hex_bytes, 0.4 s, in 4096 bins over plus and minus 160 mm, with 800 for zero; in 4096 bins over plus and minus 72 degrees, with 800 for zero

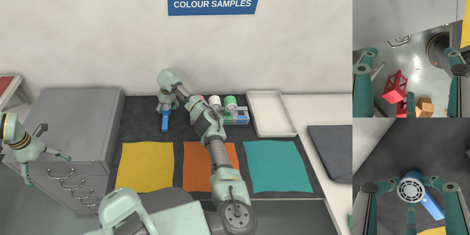R -70 844 756, -9 98 17, 33 19 -92, 50, tips 0 -33 146, 28 16 145, -29 17 146. L -503 717 362, 0 100 0, 96 0 26, 142, tips 0 82 147, 71 -41 147, -71 -41 147. Base. Camera 892, -1 78 63, 100 2 0

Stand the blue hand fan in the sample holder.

7EB7F45B5800800800C0E800800800800800800800800800807801803800800800000800800800800800800800800800800800800
